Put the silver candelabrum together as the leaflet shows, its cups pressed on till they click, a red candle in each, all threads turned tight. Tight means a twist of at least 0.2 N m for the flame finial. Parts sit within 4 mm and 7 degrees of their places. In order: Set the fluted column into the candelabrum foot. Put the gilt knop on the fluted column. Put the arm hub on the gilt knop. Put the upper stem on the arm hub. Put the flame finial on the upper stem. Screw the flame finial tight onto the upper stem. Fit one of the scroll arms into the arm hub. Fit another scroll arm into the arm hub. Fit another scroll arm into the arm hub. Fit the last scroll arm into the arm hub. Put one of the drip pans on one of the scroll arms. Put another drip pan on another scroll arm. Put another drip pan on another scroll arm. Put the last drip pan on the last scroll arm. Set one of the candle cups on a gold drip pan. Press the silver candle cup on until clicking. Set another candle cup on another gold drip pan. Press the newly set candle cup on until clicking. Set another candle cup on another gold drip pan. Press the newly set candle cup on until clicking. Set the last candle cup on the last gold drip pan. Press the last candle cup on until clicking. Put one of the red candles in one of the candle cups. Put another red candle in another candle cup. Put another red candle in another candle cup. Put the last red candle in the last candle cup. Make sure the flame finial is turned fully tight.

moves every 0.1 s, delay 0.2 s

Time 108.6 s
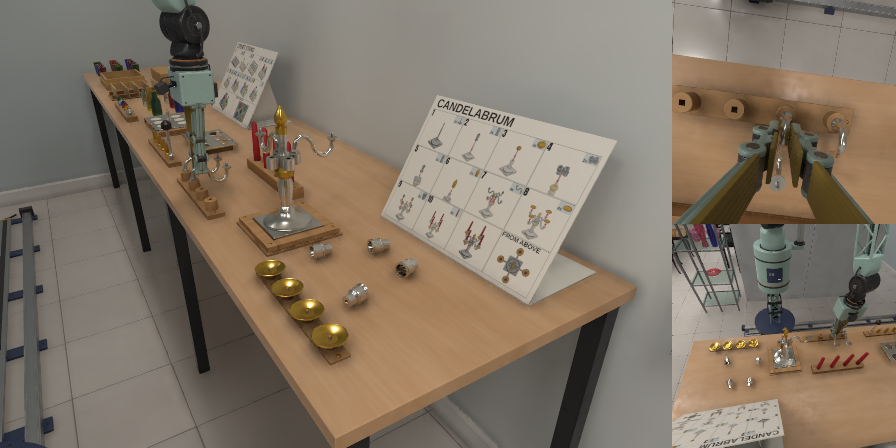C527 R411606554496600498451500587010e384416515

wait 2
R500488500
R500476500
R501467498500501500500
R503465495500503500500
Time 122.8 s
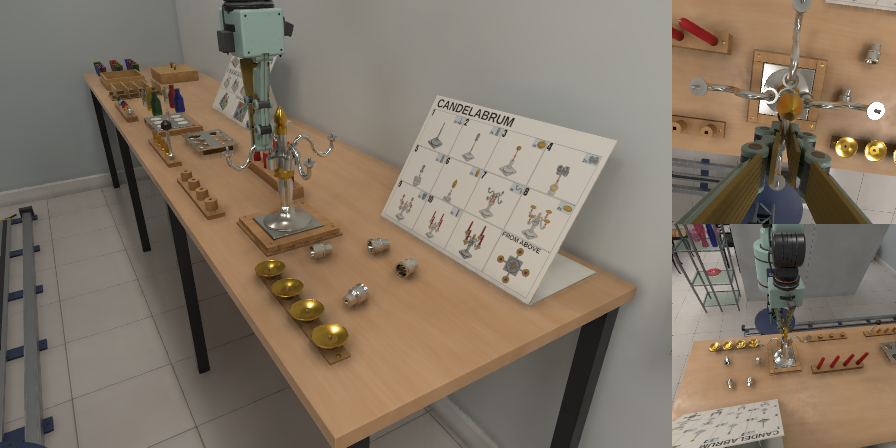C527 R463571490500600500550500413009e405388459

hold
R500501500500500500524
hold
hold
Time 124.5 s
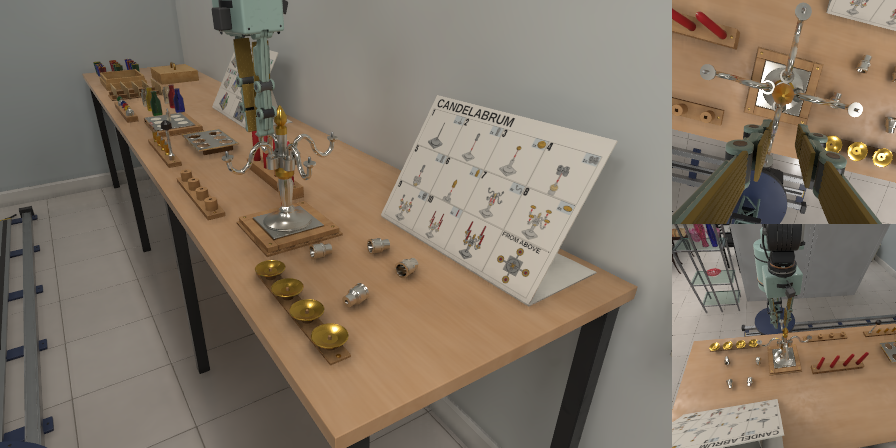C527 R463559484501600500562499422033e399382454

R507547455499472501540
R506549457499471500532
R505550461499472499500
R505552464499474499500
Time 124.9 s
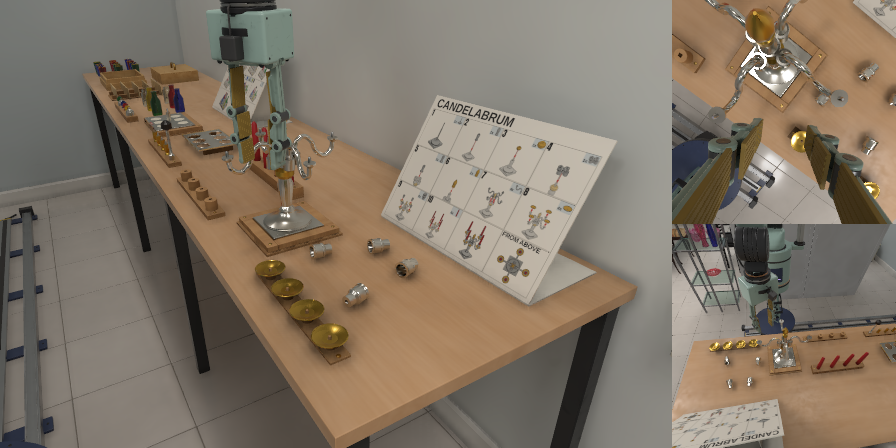C527 R466573464499600501589501454066e408385443

R504553468499477499500
R504550472499482498500
R503542481499488498500
R501530490499494499500
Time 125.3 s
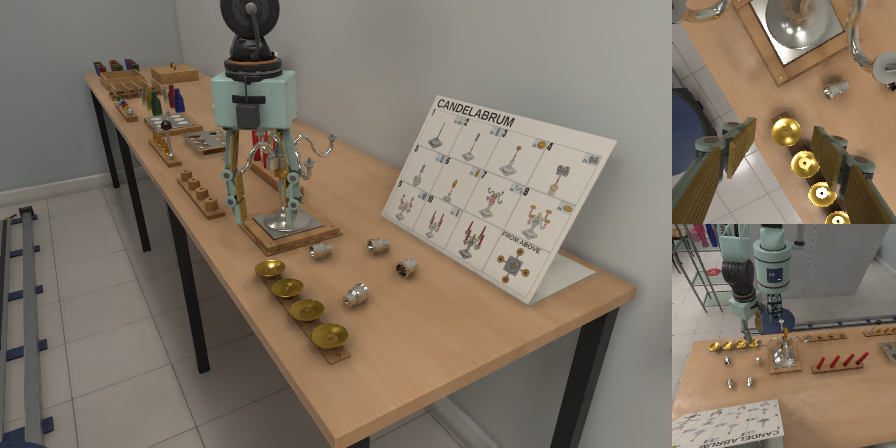C527 R468595449499600501600501491077e424400437

R500515496499498499500
hold
R500499500499500499500
hold
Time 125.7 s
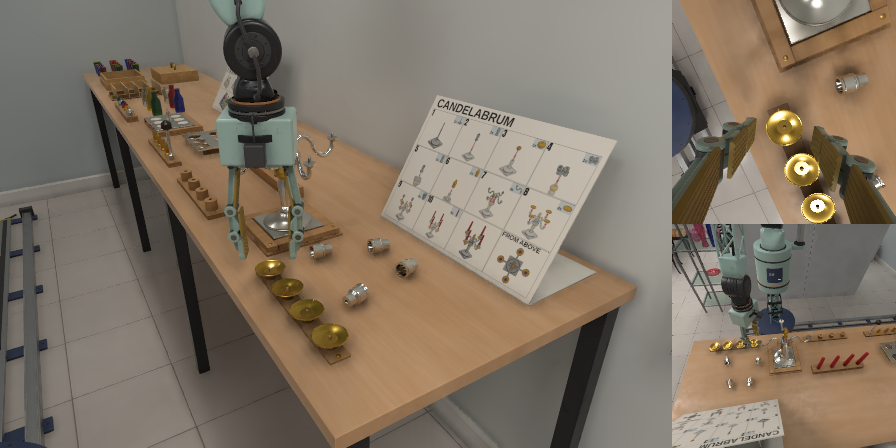C527 R469606445499600501600501499077e433410435

hold
R500510500
R500520500
R500522500
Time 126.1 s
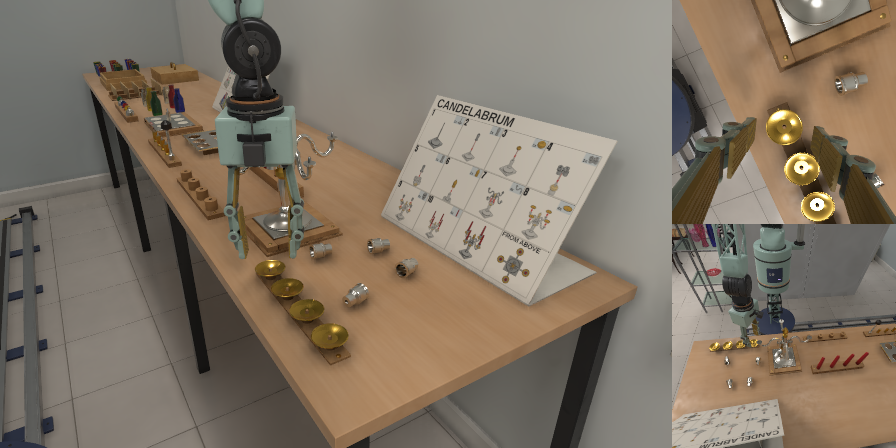C527 R469606445500600500600500499077e433410436

R500515500
R500507500
R500503500
hold
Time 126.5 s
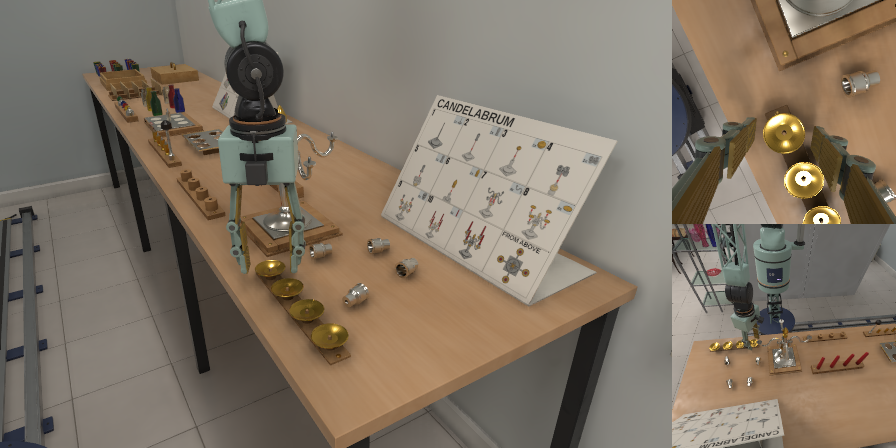C527 R469615445499600500600501499077e437416437

R500499500500500499460
R500500500500500500460
R499500500500500500460
R500500500500500500460
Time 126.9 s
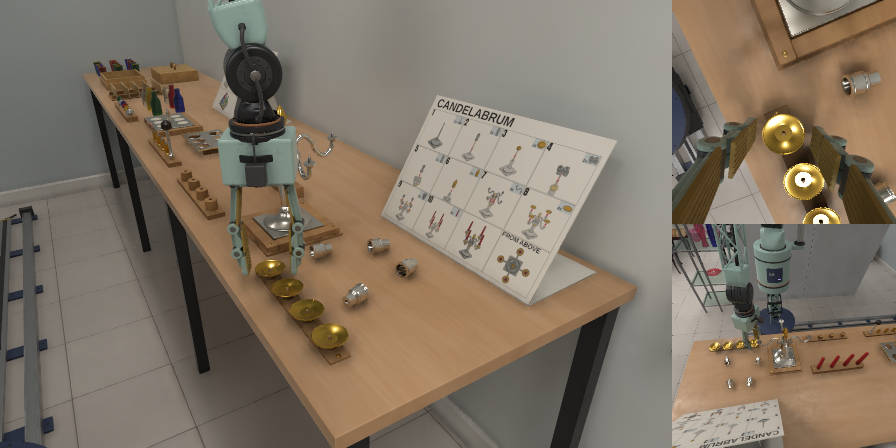C527 R469615445500600500600500499069e437417437

R500500500500500500490
R500500500500500500490
R500500500500500500490
hold
hold
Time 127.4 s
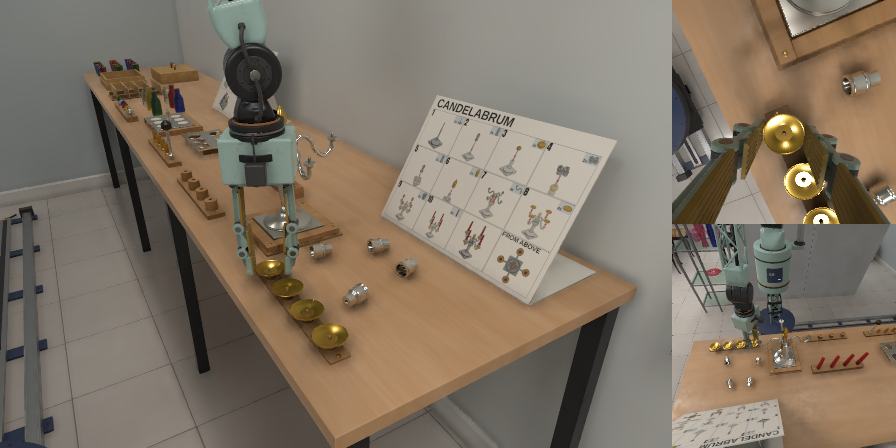C527 R469615445500600500600500499055e437416437

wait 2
R500487500
R499471501
R497455503500498500500
R496446506
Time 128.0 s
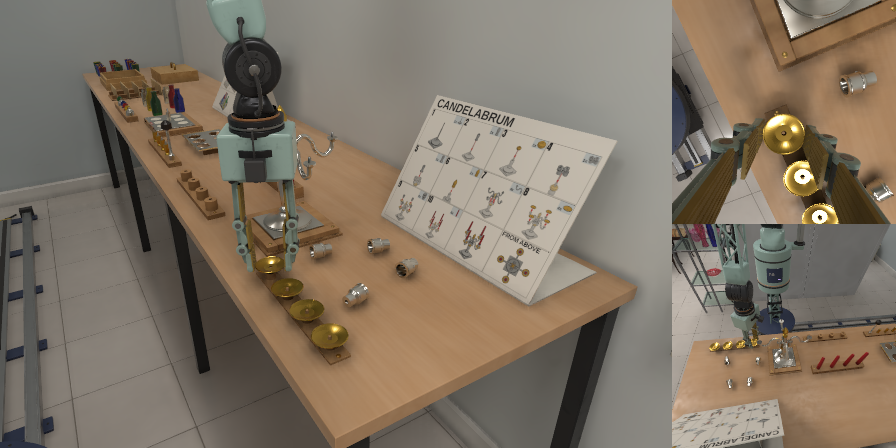C527 R469611445500600500600500499055e436415437

R491441510499497502500
R487441516499496502500
R484446524498495501500
R481450531498495501500
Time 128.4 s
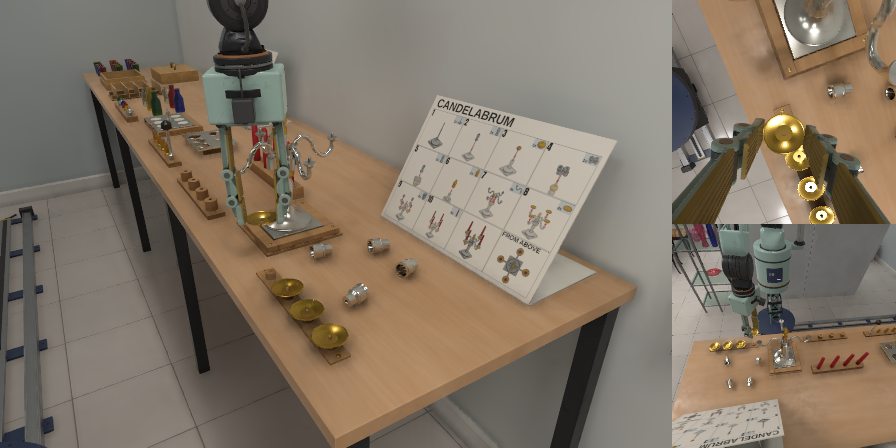C527 R466587448501600500600499503055e422396436

R479456539499495502500
R478462545499495502500
R480470552499495502500
R483478557500494501500
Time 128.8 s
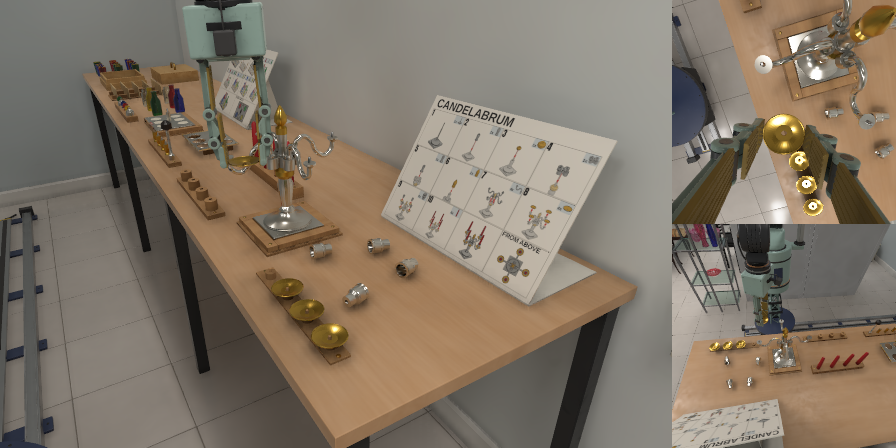C527 R458565463502600498599498511055e403380442

R489486561500494501500
R493490563501495501500
R499497564501495501500
R504503563501496501500
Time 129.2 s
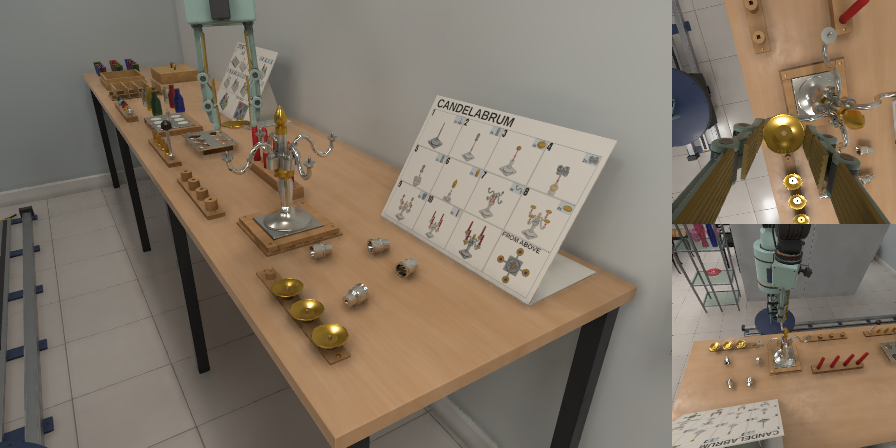C527 R452556488502600495598499519055e391376454

R510511560502497500500
R513517553502497499500
R511521537
R507522521502499499500
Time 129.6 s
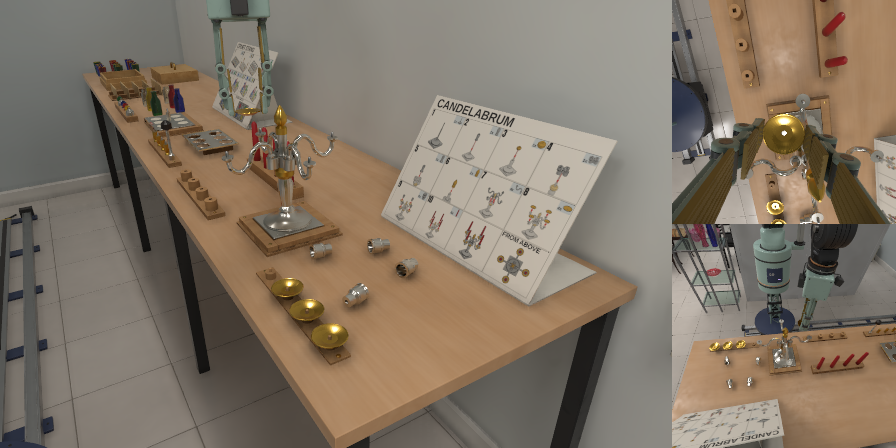C527 R455558514501600494597500524055e391384470

R504514509503499499500
hold
hold
hold
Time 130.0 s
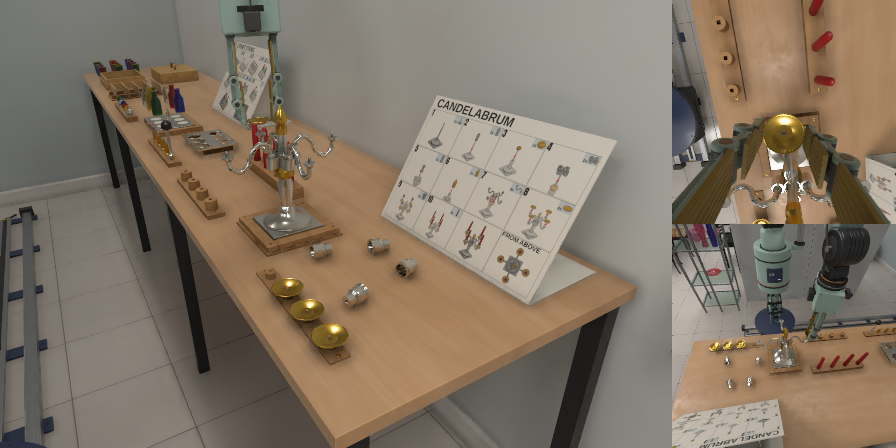C527 R458565523502600495597500526055e396392478

R500504500
R500507500
R500509500
R500508500
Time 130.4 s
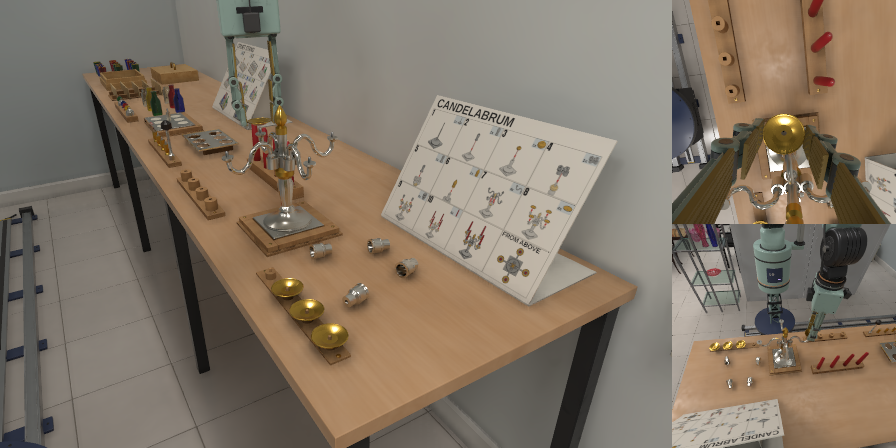C527 R458566522502600496597499526055e396392477

R501507500
R501508500
R500506500
hold
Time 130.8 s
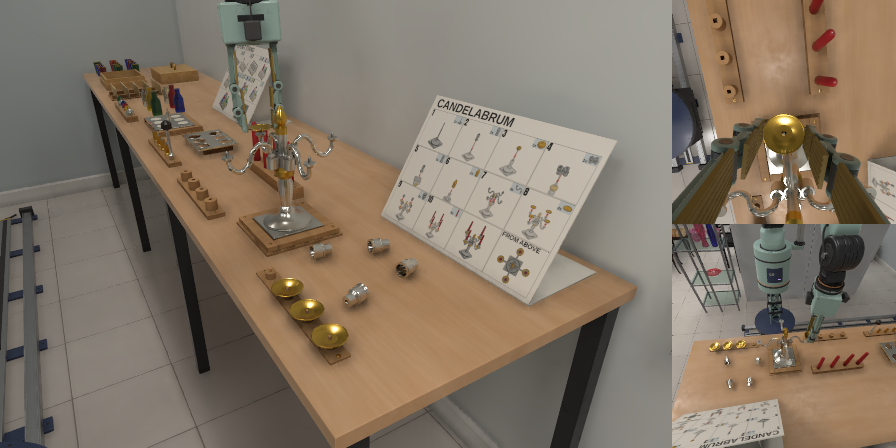C527 R458570522502600496597499526055e397394479

hold
hold
R500500500500500500522
hold
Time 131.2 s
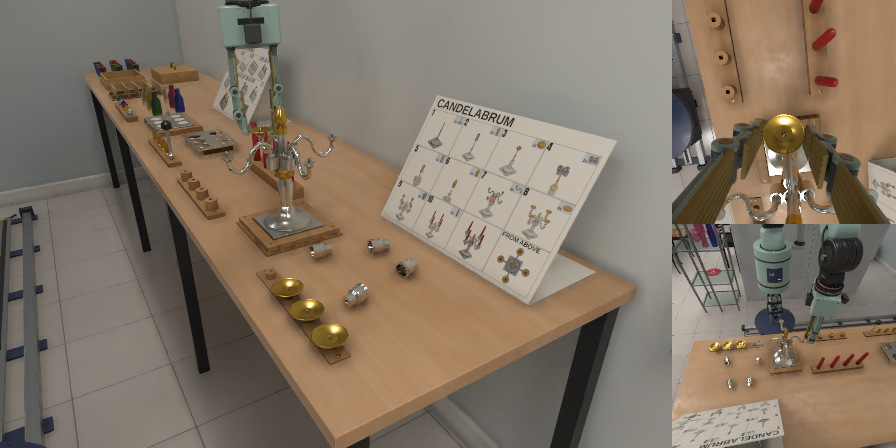C527 R458571522502600496597499526055e398394479

hold
hold
hold
hold
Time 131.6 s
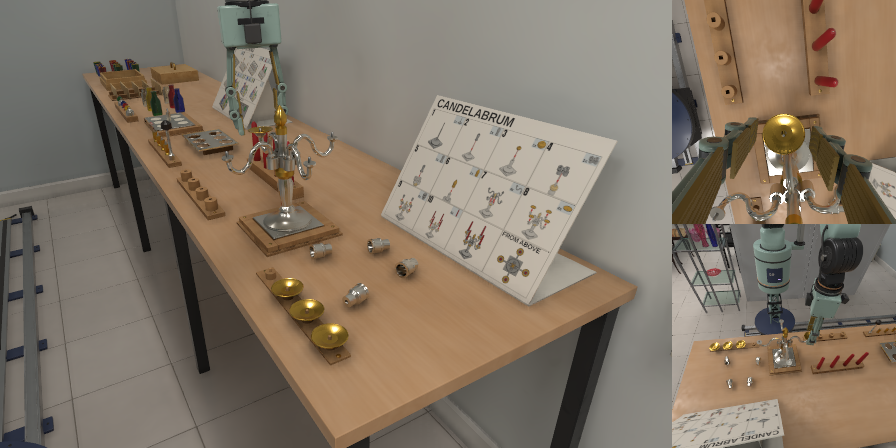C527 R458571522502600496597499526077e398394479

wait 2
R496486496
R491473489500501500500
R483468474500502500500
R477477461500502501500
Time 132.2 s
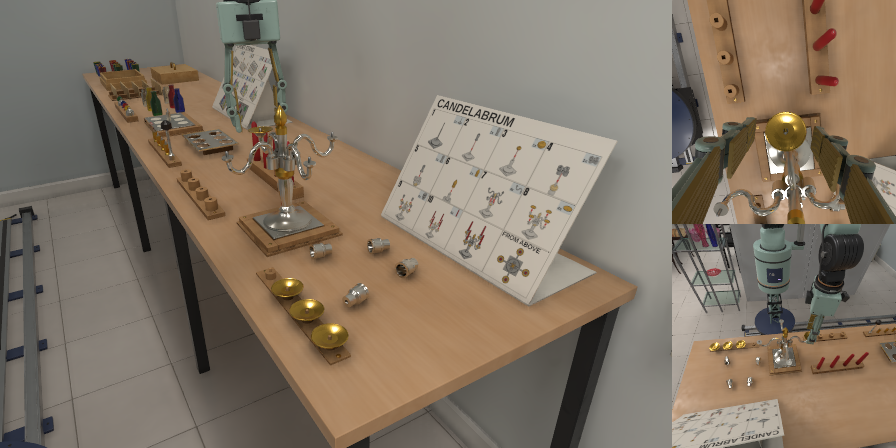C527 R457567521502600496597499526077e397393478

R476488450500503501500
R479498444500504501500
R485508442500504502500
R491513442499504502500
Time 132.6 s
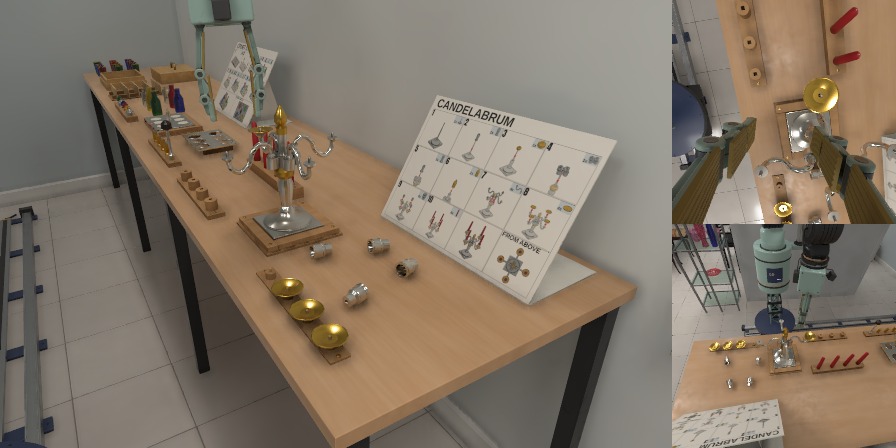C527 R447558503503600498598497522077e388380466

R497517442499504502500
R504520443499505502500
R511523444499505501500
R516525447499505501500
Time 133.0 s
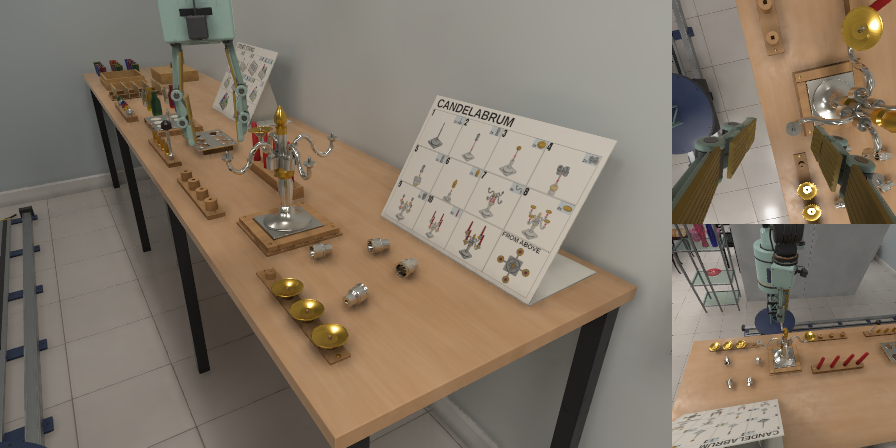C527 R443565478502600499599498516077e391376453

R521527450499505501500
R527528453499504500500
R531529456498504500500
R534530460498504499500
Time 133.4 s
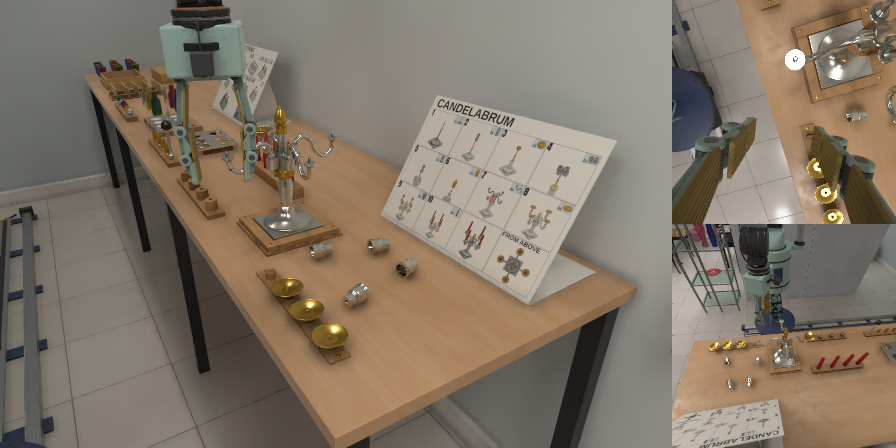C527 R451576455500600501600500509077e405381441

R537533464499504499500
R538534467499504499500
R538537472499503498500
R534537479499502498500
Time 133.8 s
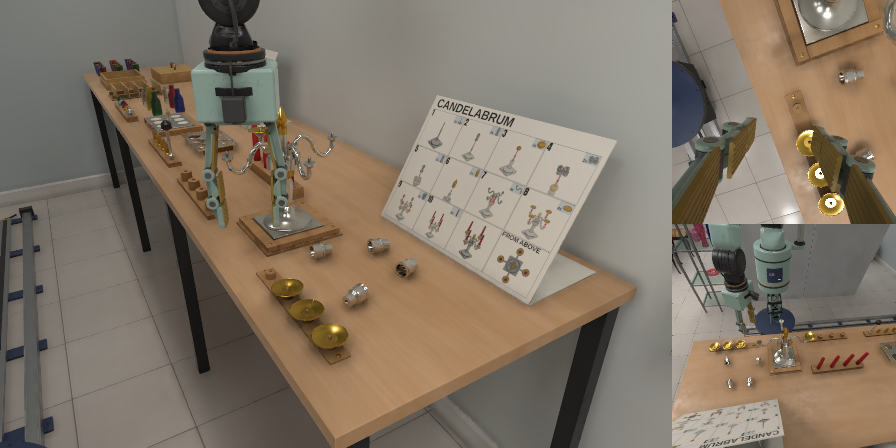C527 R465589437498600501600502503077e421394429

R524532486
R513525493499501497500
R505514498
hold
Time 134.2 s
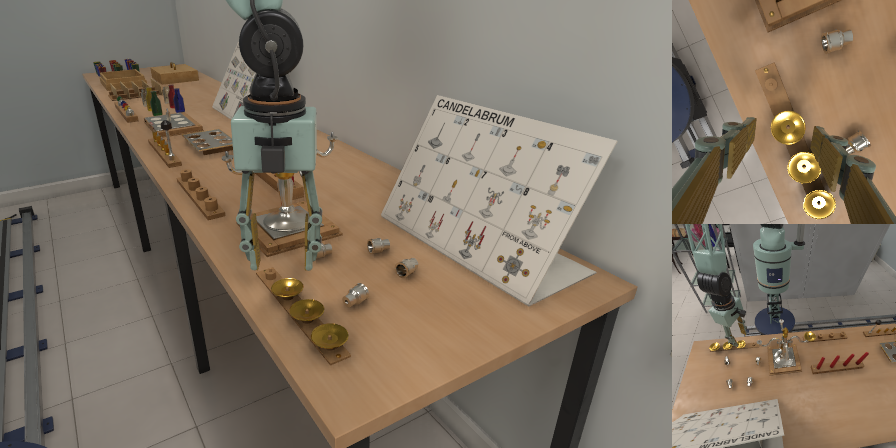C527 R477604429497600501600503500077e435409422

hold
hold
R501511500
R501520500
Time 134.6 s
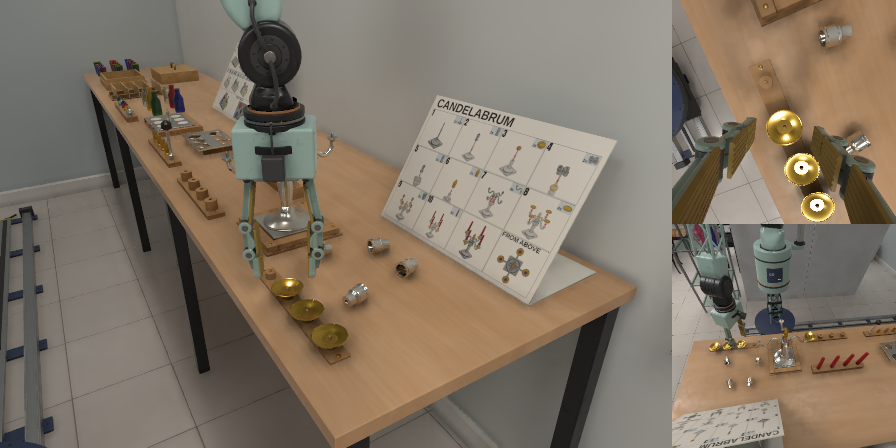C527 R478606429500600501600500500077e437411422

R501521500
R500514500
R500507500
R500502500
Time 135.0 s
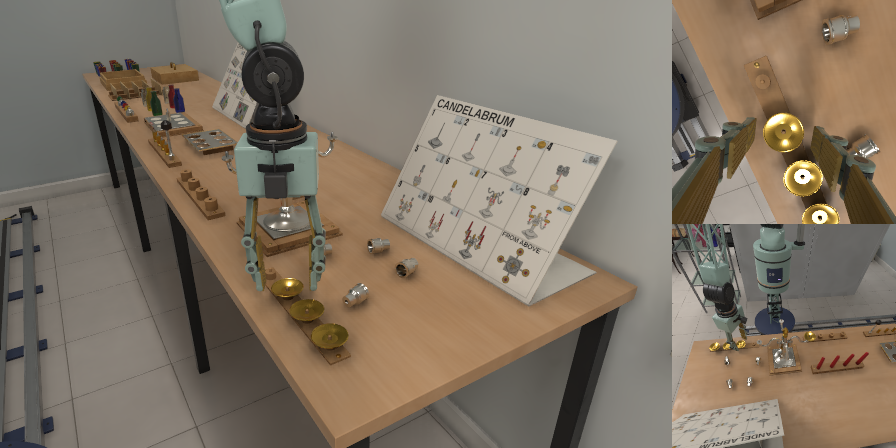C527 R478613429499600500600501500077e440417423

hold
R500500500500500500460
R500500500500500500460
R500500500500500500460
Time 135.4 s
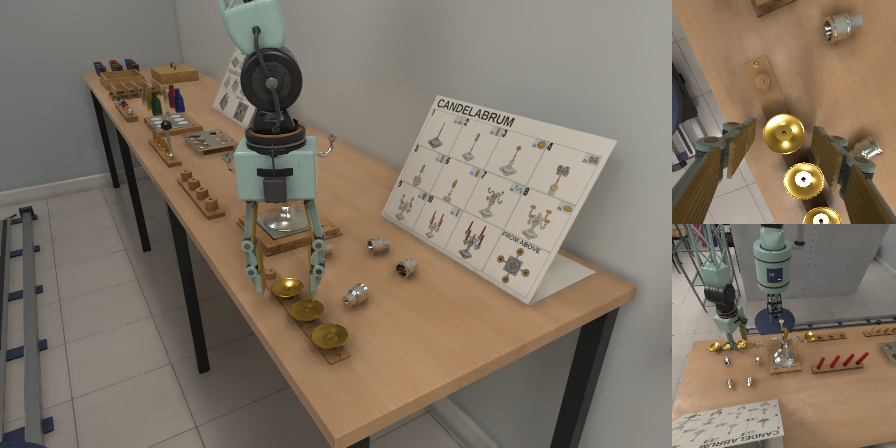C527 R478614429500600500600500500077e441418423

R500500500500500500460
R500500500500500500460
R500500500500500500490
R500500500500500500490
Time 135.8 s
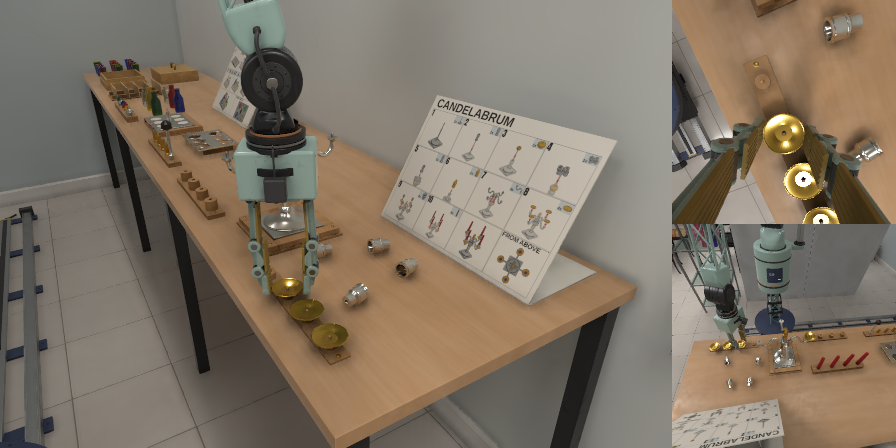C527 R478614429500600500600500500055e441418423

R500500500500500500490
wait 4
R500488501
R498475503500501500500
R490464511500502500500
R483461520500503500500
R477459527500504500500
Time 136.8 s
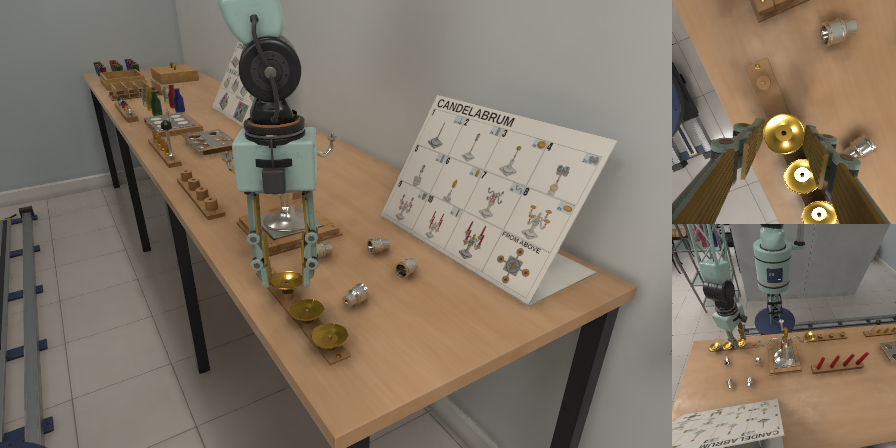C527 R478609429500600500600500499055e438413423

R474460531500505501500
R472463534501506501500
R471464535501506501500
R471465536502506501500
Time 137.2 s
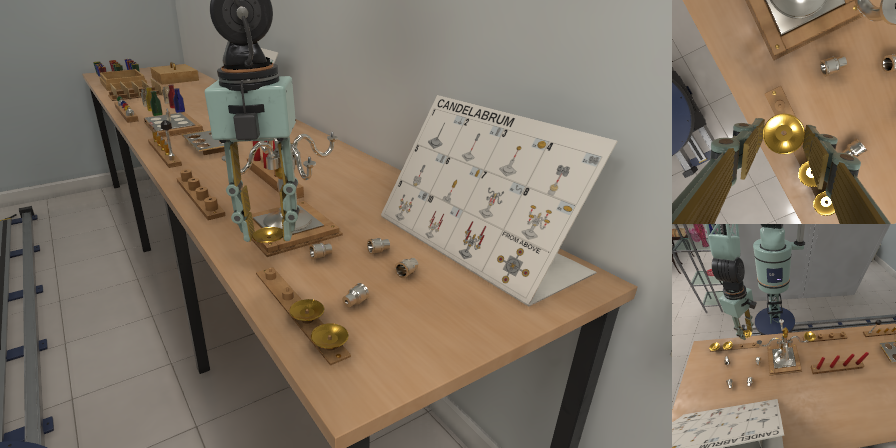C527 R469591440503600500600497493055e424397431

R471467538502506502500
R472468539502506502500
R472470541501506501500
R476474542501505501500
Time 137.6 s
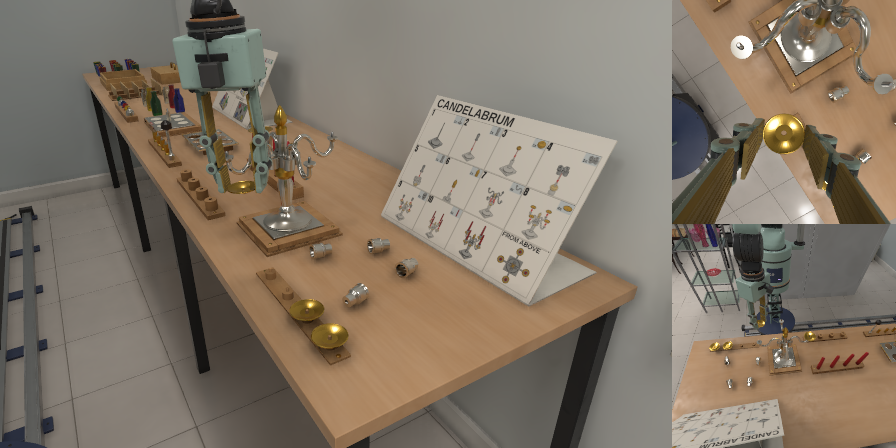C527 R457576456504600501598496483055e407383440

R480480542501504501500
R491493533
R500502523502501502500
R504505512
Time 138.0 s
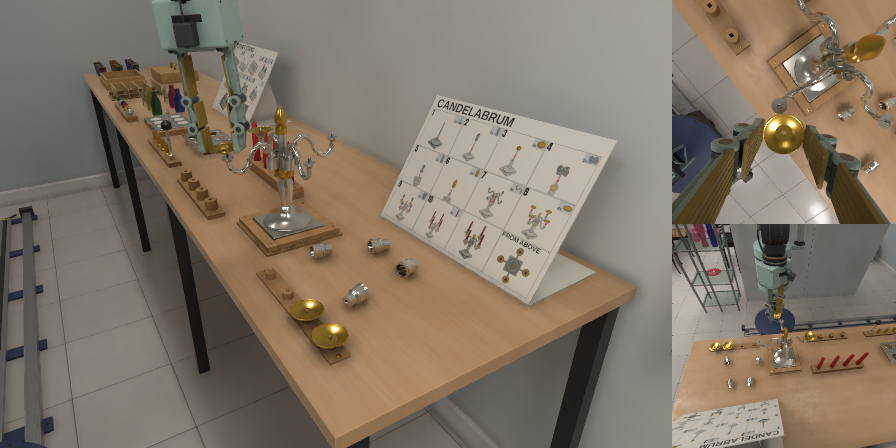C527 R446564475505600501597495475055e393375449

hold
hold
hold
R500504500499500499500
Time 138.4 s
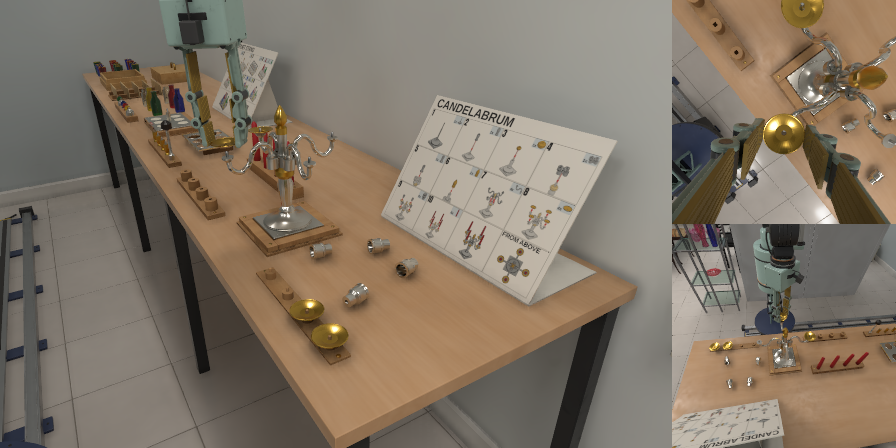C527 R446565481504600502597497474055e393377452

R501508501
R501509501
R500508500
R500507500
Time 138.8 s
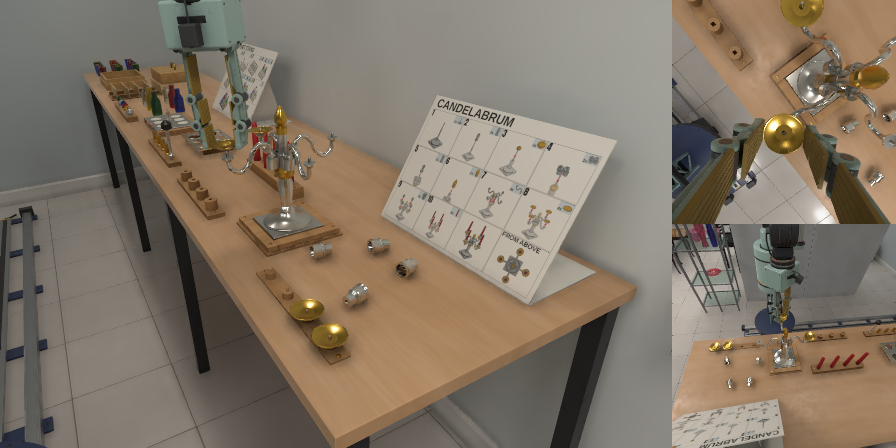C527 R447566481505600502597496474055e394378453

R501508500
R500506500
R500502500
hold
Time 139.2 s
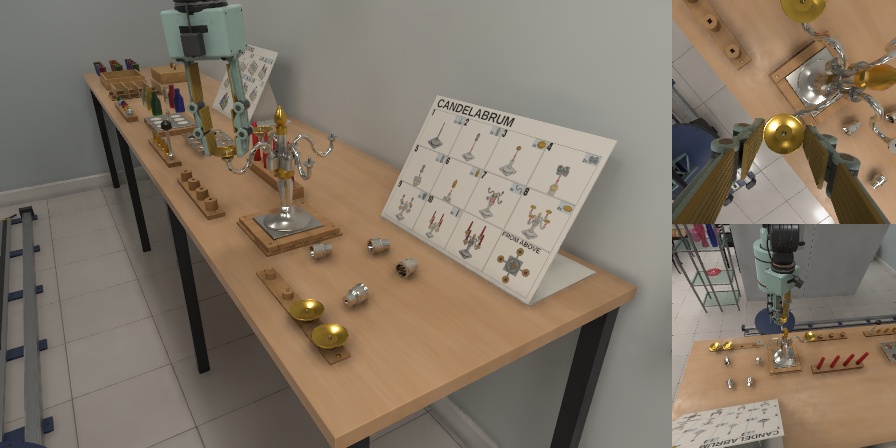C527 R447570481504600502597496474055e397380454

hold
R500501500500500500522
hold
R500500500
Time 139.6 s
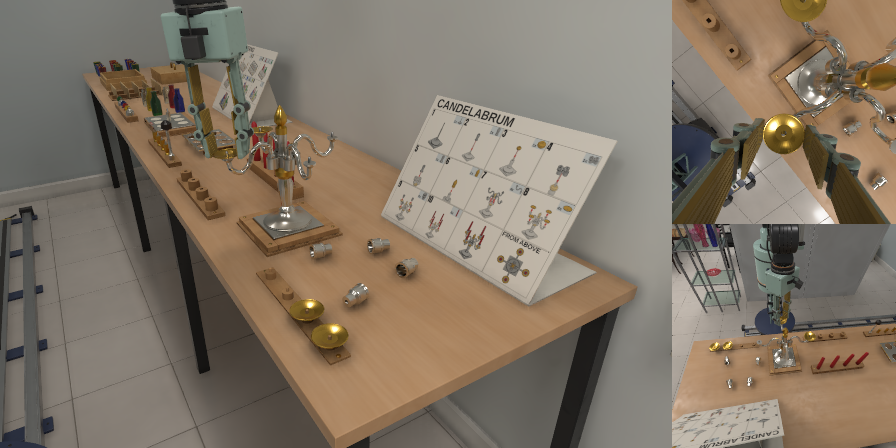C527 R447570481505600502597496474055e397380454

hold
hold
hold
hold
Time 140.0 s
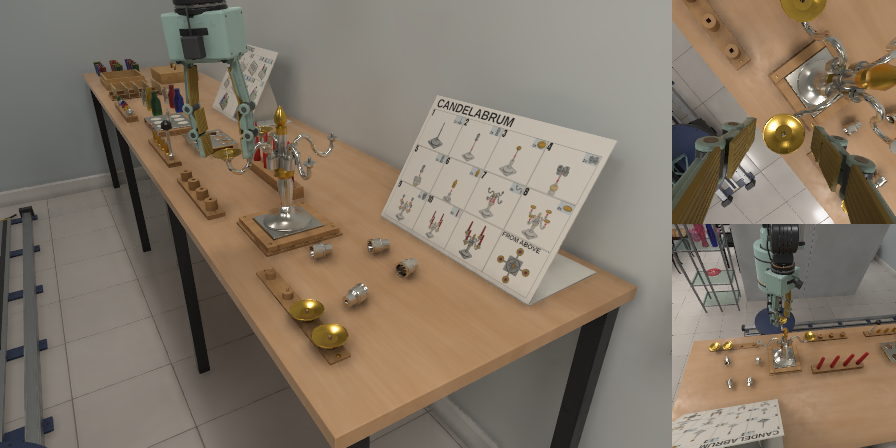C527 R447570481505600502597496474077e397380454

hold
R504487492
R510476482500499500500
R519482465500497501500
R529498453499496501500
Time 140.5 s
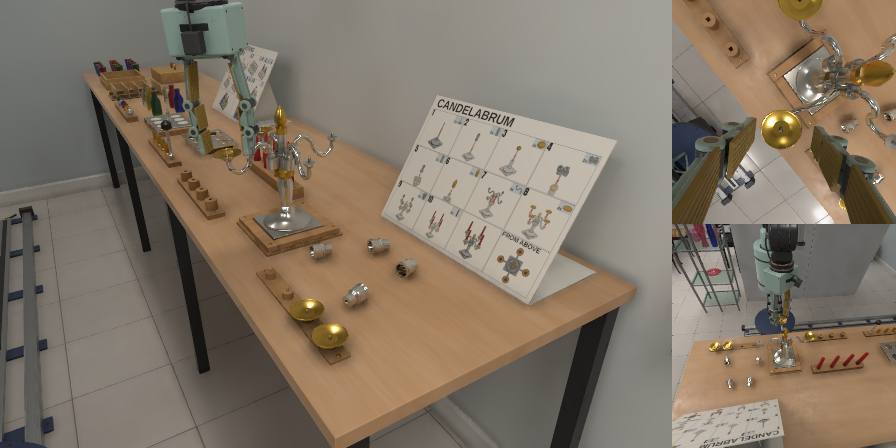C527 R448567479505600502597496475077e396379453

R535512446499496501500
R532517446499495501500
R532523448499494501500
R533526449498494500500
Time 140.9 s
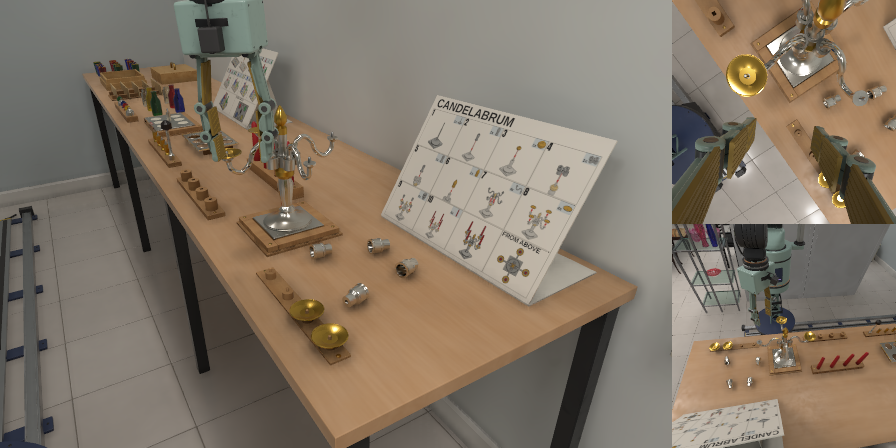C527 R460567458503600502598498481077e401378439

R532529449498494499500
R531532451498494499500
R530535453498495499500
R528538456497495499500
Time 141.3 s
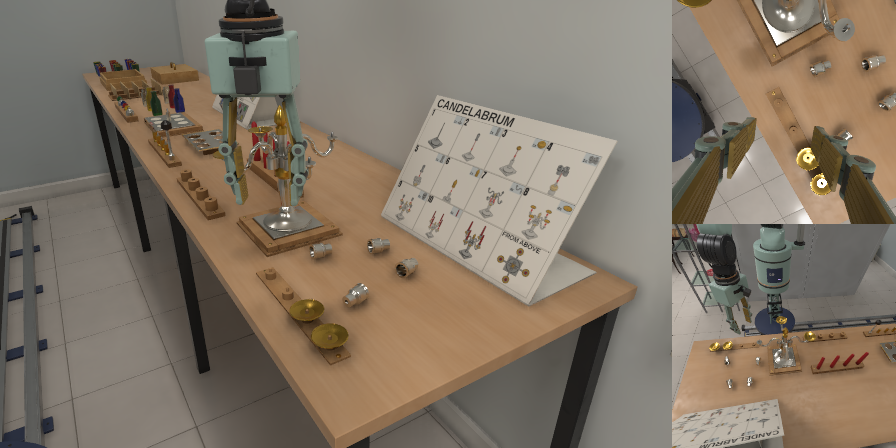C527 R474578435500600503600500491077e416388425

R525543460497496499500
R521545467498497498500
R514539478498498498500
R506529489498498498500
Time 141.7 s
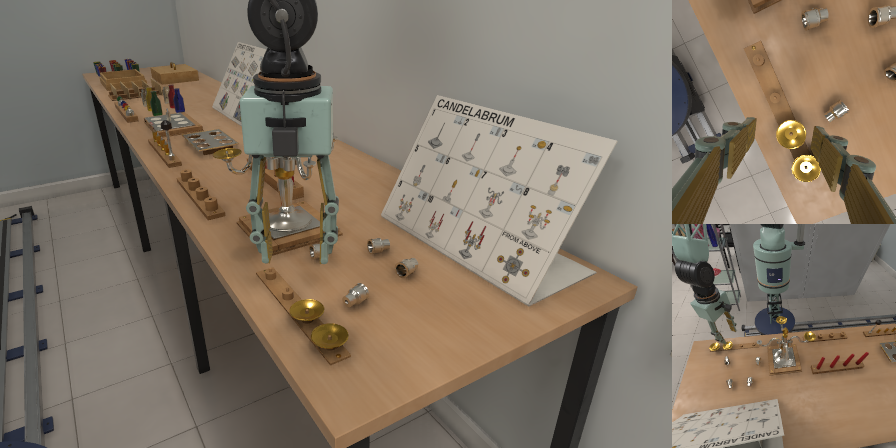C527 R485596417498600502600502497077e432403413

R502516497
R500506500
hold
hold
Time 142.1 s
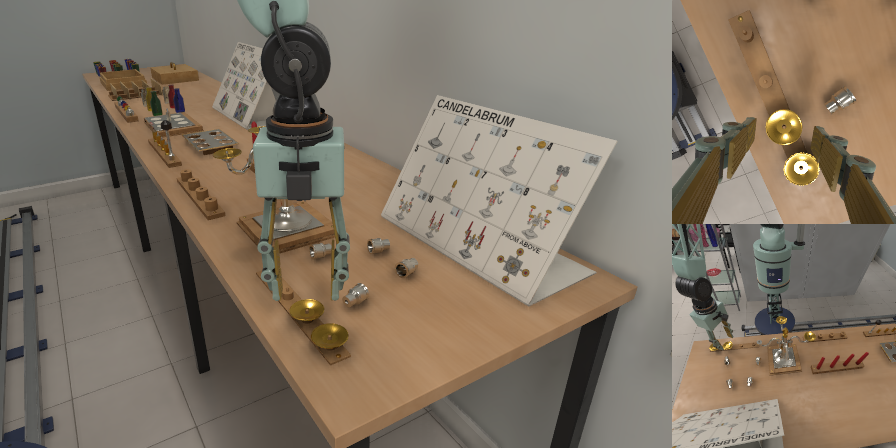C527 R488606412499600501600501500077e440414410

R500511500
R501520500
R501522500
R499515500
